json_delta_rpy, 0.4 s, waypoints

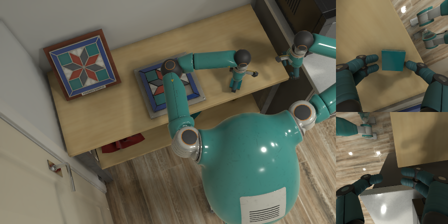R 340 -278 149, -1 0 -100, 100 1 -1, 35, tips 0 -27 129, 12 25 131, -12 25 131. L 393 -72 19, 1 0 -100, -87 50 0, 55, tips 0 37 135, 12 -35 136, -12 -35 136. Base. Camera -320 306 1649, 37 -2 -93, -21 -98 -6

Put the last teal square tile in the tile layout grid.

{"right": {"position": {"x": 0.1, "y": 0.1, "z": -0.1}, "thumb": {"thumb_x": 0.0, "thumb_y": -0.3, "thumb_z": 0.6}, "index": {"index_x": 0.0, "index_y": -0.4, "index_z": -0.1}, "middle": {"middle_x": 0.0, "middle_y": -0.4, "middle_z": -0.1}}, "left": {"position": {"x": -0.2, "y": 1.3, "z": -11.4}, "rotation": {"roll": -0.4, "pitch": 0.4, "yaw": -0.5}, "grip": 0.34, "thumb": {"thumb_x": 0.0, "thumb_y": -5.6, "thumb_z": -5.7}, "index": {"index_x": 0.0, "index_y": 6.5, "index_z": -5.2}, "middle": {"middle_x": 0.0, "middle_y": 6.5, "middle_z": -5.2}}, "base": {"forward": -0.2, "left": 0.1, "turn_left": 0.0}}
